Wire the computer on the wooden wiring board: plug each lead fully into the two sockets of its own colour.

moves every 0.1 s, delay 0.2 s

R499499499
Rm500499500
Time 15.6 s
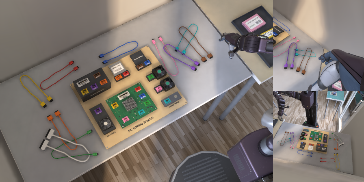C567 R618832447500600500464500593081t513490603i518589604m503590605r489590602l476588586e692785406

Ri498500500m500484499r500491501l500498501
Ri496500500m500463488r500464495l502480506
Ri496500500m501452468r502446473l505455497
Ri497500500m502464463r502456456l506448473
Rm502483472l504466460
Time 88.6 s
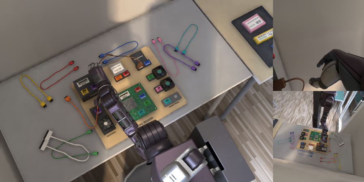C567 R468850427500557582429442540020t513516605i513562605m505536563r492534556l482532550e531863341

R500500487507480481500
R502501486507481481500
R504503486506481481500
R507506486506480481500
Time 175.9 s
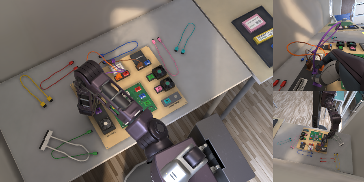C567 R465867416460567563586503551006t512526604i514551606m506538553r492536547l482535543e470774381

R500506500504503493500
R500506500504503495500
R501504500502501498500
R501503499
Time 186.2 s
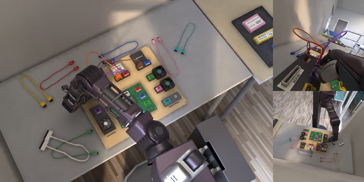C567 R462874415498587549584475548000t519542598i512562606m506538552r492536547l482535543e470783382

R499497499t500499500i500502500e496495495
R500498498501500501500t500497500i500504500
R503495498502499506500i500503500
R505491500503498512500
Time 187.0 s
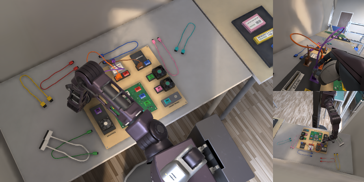C567 R463870416482583552586488550003t518536599i512566606m506538552r492536547l482535543e471776381

R499494497503499509500t496490504i500495500m500499505r500499503l500499503
R493497494t496489504i500495499r500498506l500498505
R493500495t496491503i500496500m499500505
Rt498494502i500497500m499500505r500500503l500500503
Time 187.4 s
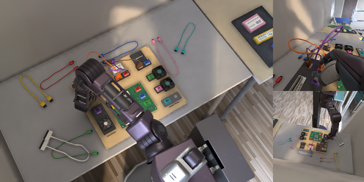C567 R463866415467577555586500551009t515527603i512561606m506536557r492535550l482534546e472770381

Rr500500502l501500501
Rt499498500i500497499m500500502r500500502l501500501
Ri501496499m500500501l500500501
Rl500500501
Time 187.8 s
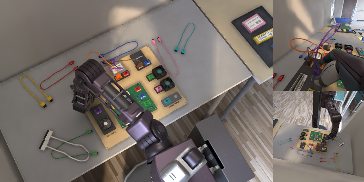C567 R462866415467577555586500551014t513522605i512560606m505536561r492534554l482533548e471771381

Rr500500501l500500501
Ri499500500
Ri499501500
hold
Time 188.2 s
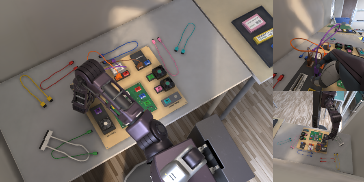C567 R462867415467577555586500551013t512521604i513557605m505536562r492534555l482533550e471771381

hold
hold
hold
hold
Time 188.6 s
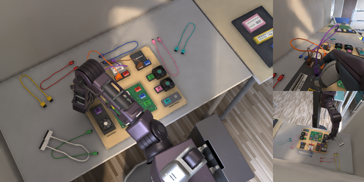C567 R462867415467577555586500551014t512521604i512558605m505536562r492534555l482533550e471771381

R503499496t500499500
R505499492500500501500
R505499493497501503500
R506499496494503504500
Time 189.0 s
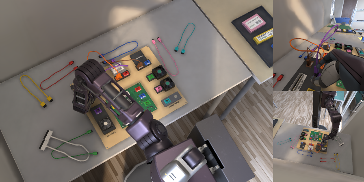C567 R463866414467577555586500551014t512521604i512558605m505536562r492534555l482533550e471771380

R507499498492504505500
R507500498491504505500
R506500500491504505500
R505500502491505506500
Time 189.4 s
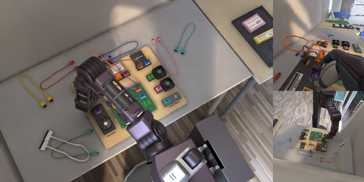C567 R465866412465579550588509547015t512520604i512558605m505536562r492534555l482533550e473768381

R505501503491505506500
R505501503491505506500
R504500503490505506500
R503500504490505506500
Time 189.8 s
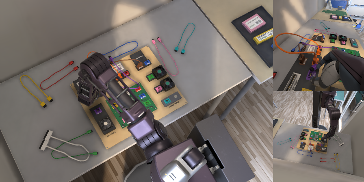C567 R467867413461582541589522539015t512520604i512558605m505536562r492534555l482533550e477763383

R502501504491504506500
R503501503492504505500
R502500502494503503500
hold
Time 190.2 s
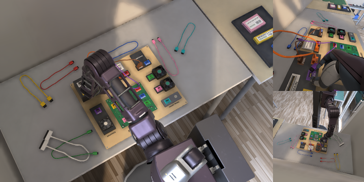C567 R468868415456584533589535529015t512520604i512558605m505536562r492534555l482533550e480760384

hold
R501500498
hold
hold
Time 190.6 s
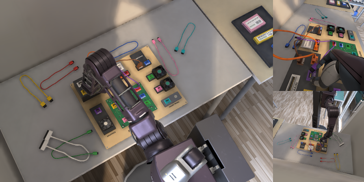C567 R468868415456584530589538526015t512520604i512558605m505536562r492534555l482533550e481759385

hold
hold
hold
R501499499
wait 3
R500490499
R500479499
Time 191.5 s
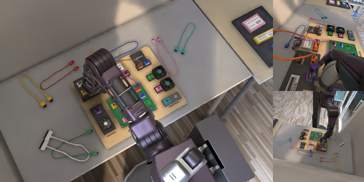C567 R468868415456584530589537526015t512520604i512558605m505536562r492534555l482533550e481759385

R501468498
R501462498
R500459499
R500461499
